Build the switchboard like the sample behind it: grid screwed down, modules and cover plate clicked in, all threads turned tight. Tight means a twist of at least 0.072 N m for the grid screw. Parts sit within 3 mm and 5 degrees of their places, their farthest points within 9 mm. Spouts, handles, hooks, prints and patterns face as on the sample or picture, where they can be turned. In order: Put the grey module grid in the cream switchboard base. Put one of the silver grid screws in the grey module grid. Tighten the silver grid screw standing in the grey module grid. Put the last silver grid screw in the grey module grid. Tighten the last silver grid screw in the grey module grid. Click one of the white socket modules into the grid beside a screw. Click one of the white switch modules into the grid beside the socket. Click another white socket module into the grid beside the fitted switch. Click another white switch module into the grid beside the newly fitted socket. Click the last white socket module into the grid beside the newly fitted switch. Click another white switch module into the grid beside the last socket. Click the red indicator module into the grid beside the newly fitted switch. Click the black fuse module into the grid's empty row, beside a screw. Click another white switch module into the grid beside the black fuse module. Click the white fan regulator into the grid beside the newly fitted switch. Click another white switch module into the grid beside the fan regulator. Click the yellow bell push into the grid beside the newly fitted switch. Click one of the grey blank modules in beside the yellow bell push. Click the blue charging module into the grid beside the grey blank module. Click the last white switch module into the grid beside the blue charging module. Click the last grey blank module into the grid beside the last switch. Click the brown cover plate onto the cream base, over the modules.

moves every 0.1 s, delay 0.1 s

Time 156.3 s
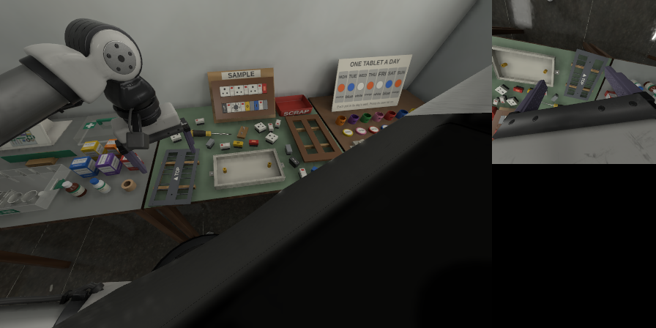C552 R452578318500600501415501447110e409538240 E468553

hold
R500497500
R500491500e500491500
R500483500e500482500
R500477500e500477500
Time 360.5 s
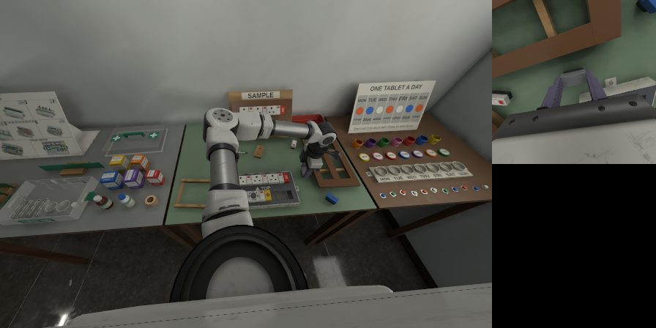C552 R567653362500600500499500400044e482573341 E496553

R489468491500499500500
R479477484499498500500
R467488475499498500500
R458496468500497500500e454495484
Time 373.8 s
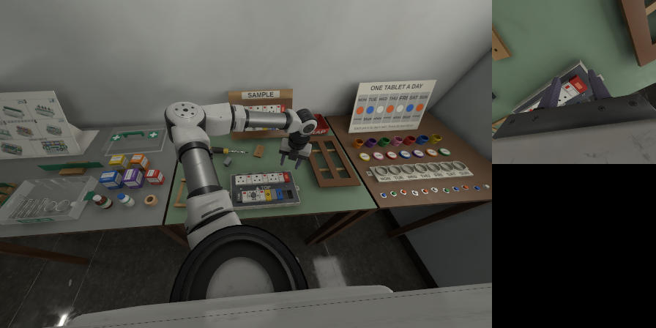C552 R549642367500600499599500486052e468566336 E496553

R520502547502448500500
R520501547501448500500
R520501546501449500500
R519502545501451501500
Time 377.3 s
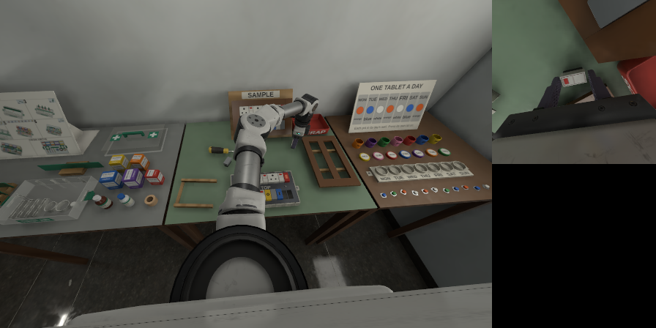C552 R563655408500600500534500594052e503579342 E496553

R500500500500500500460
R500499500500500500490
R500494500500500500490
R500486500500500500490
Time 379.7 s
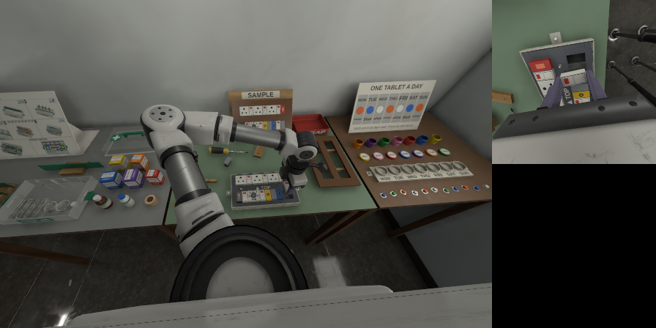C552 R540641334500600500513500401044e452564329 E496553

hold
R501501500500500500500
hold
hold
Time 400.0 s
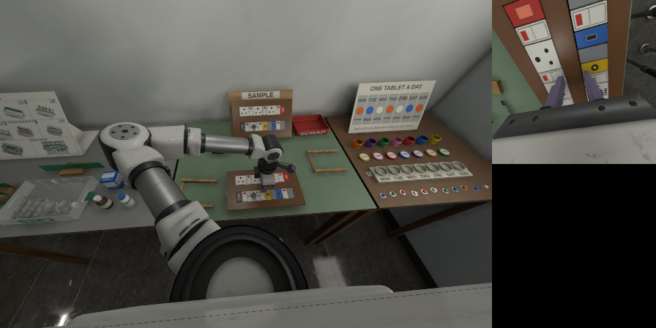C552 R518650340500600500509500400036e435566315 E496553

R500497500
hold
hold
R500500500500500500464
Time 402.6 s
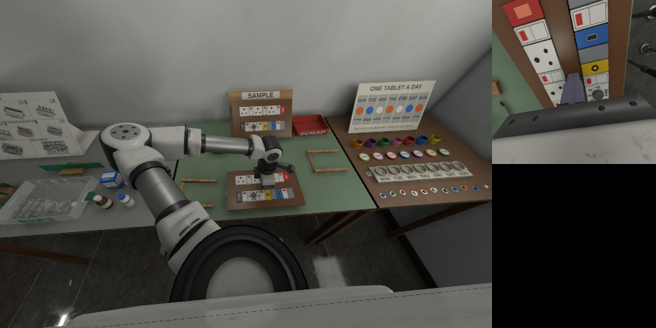C552 R518650340500600500509500400000e435566316 E496553

R500495500
hold
hold
R500500500
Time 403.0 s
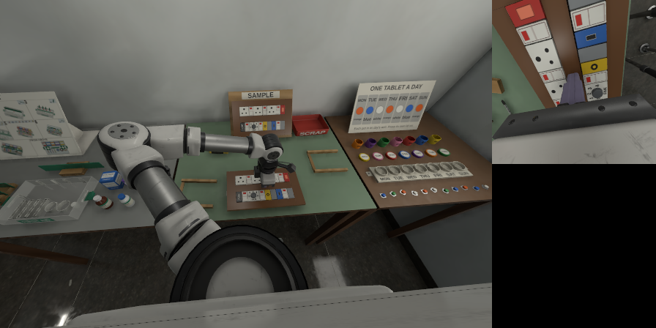C552 R518649340500600500509500400000e435565315 E496553

R500499500
R500497500
R500493500500500500540
R501481498500500500540
R501468494500500500540
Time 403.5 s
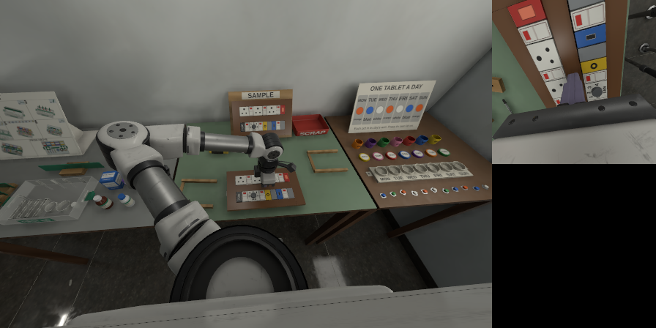C552 R518647340500600500509500400000e435564315 E496553

R502458486500500501540
R504452478499500501540
R505455475499500500540e497479490
R504464477500500500540
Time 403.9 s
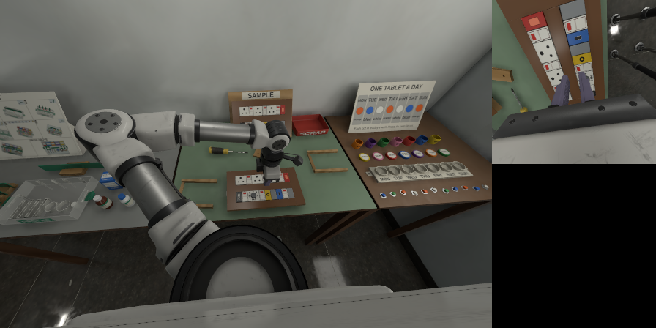C552 R519630335500600500508500400026e434554312 E496553

R503477485500500500540
R502488493499500500535
hold
hold
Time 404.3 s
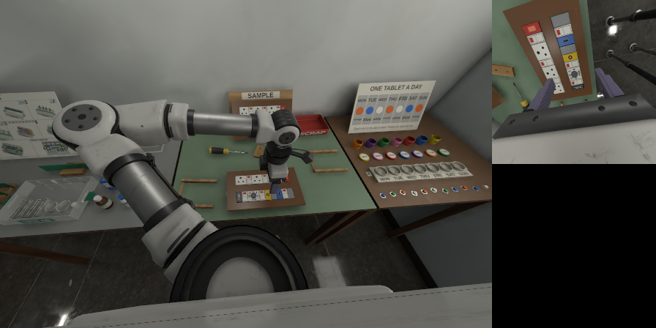C552 R521619328500600500508500400084e433549309 E496553

hold
R500500500
hold
hold
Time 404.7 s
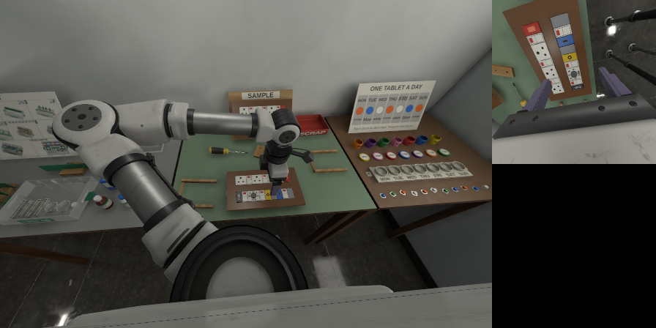C552 R521619328500600500508500400090e433549309 E496553

hold
hold
hold
hold
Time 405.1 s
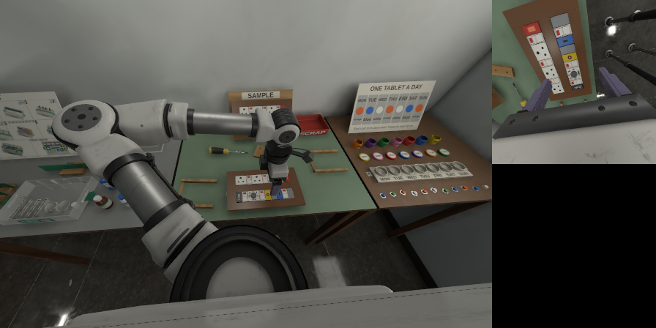C552 R521619328500600500508500400090e433549309 E496553

done
